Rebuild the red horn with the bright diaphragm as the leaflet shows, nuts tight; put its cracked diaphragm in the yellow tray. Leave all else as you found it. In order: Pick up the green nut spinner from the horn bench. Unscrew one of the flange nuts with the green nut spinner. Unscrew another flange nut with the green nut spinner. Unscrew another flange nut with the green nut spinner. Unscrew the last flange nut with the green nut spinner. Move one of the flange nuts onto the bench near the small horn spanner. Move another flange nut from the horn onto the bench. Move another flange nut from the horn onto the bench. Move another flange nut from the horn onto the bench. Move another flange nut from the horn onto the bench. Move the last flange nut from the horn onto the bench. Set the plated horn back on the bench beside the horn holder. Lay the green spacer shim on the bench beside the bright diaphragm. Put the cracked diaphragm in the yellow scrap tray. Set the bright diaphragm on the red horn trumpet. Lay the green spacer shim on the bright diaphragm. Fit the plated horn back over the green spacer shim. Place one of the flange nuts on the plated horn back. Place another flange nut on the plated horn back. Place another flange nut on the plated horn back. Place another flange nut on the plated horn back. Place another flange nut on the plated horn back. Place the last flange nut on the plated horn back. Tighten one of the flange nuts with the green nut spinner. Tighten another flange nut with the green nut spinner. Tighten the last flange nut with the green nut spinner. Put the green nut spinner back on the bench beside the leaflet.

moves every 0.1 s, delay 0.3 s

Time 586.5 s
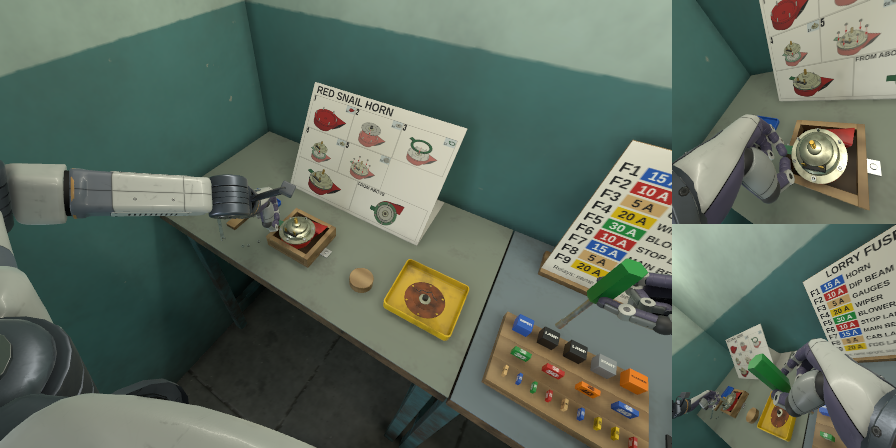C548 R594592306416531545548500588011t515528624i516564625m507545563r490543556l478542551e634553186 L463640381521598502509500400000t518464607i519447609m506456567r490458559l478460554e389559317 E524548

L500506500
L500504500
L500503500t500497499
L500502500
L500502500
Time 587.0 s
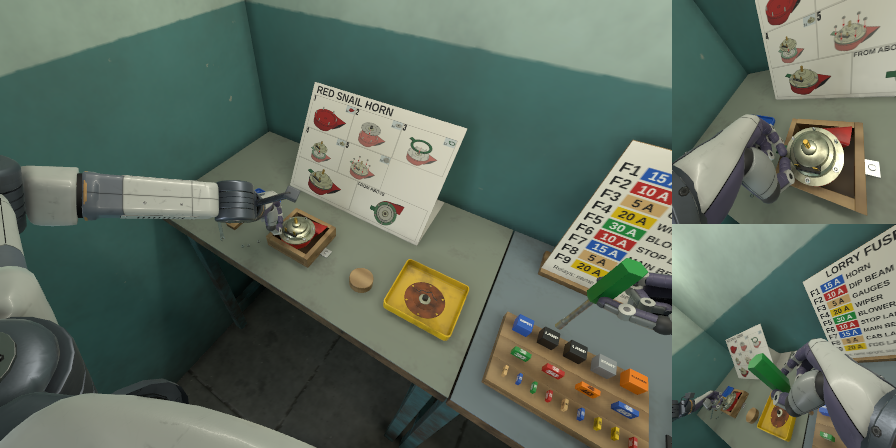C548 R594592306416531545548500588011t515528624i516564625m507545563r490543556l478542551e634553186 L465644381521598502509500400000t518464607i519447608m506456567r490458559l478460554e392560318 E524548

L500502500
hold
L500502499
Li500502499
L500502500
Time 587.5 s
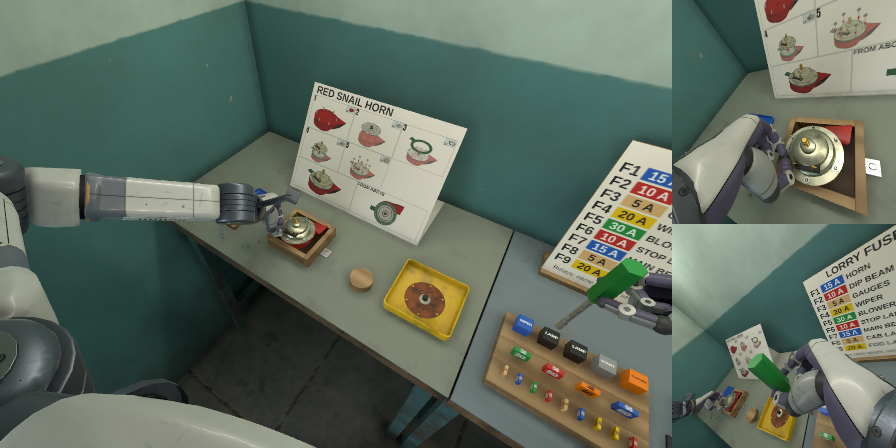C548 R594592306416531545548500588011t515528624i516564625m507545563r490543556l478542551e634553186 L465645381521598502509500400000t517465607i519448607m506456567r490458559l478460554e392561319 E524548

hold
hold
hold
L499501500
L499500500
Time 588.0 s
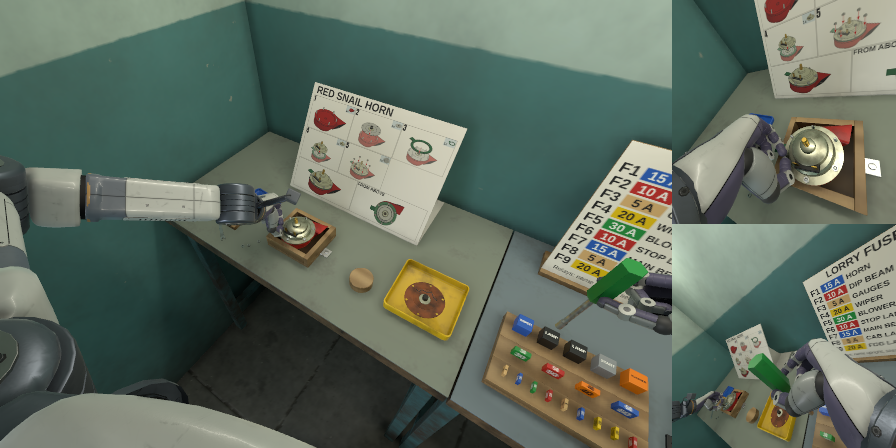C547 R594592306416531545548500588011t515528624i516564625m507545563r490543556l478542551e634553186 L465645381521598502509500400000t517465607i519447607m506456567r490458559l478460554e392561319 E524548

L500499500
L500498500t501495497
L500497500
L500496500
L500496500
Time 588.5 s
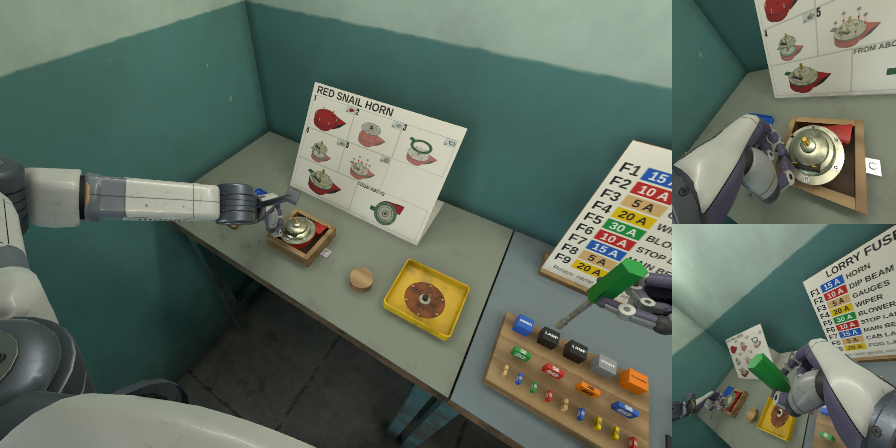C548 R594592306416531545548500588011t515528624i516564625m507545563r490543556l478542551e635553186 L465645381521598502509500400000t517465607i519447607m506456567r490458559l478460554e392561319 E524548

L500497500
hold
hold
Li500502500
hold
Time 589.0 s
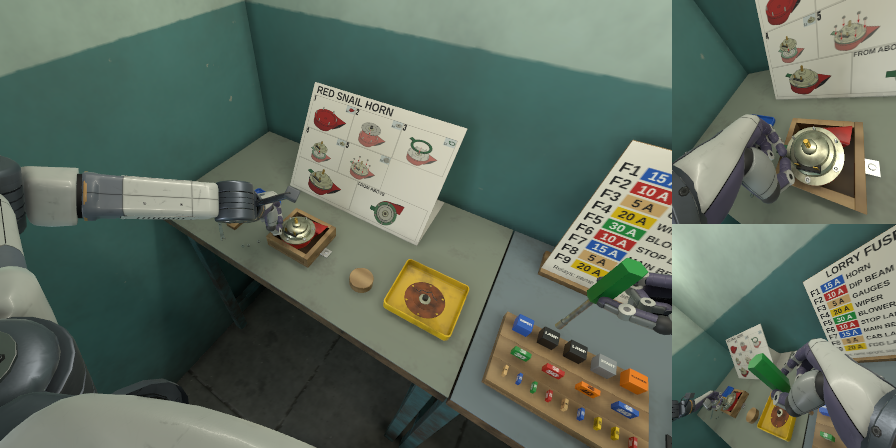C548 R594592306416531545548500588011t515528624i516564625m507545563r490543556l478542551e635553186 L465643381521598502509500400000t518465607i519447607m506456567r490458559l478460554e391560318 E524548

L500498500
L499495500
L495490498
L488485495500499500500
L477485490500497500500
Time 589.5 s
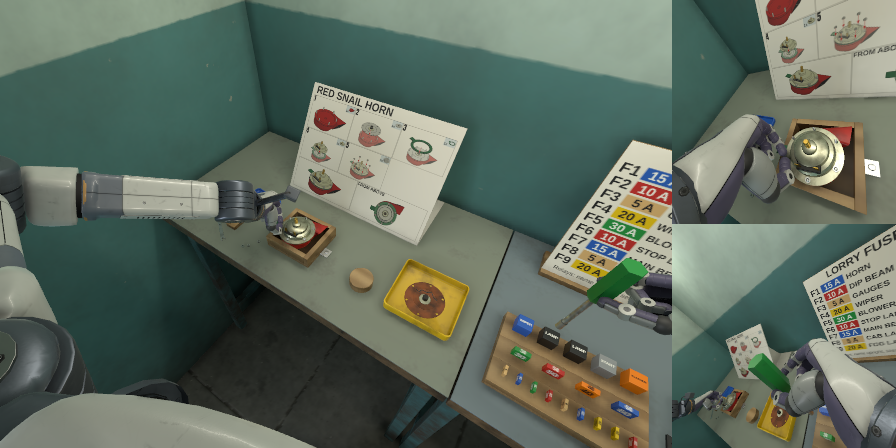C548 R594592306416531545548500588011t515528624i516564625m507545563r490543556l478542551e635553186 L465643381521598502509500400000t518464606i519446609m506456567r490458559l478460554e391560318 E524548

L466490485500496500500
L462501484500496500500
L465514485499496500500
L472526488499496500500
L479535491500497500500
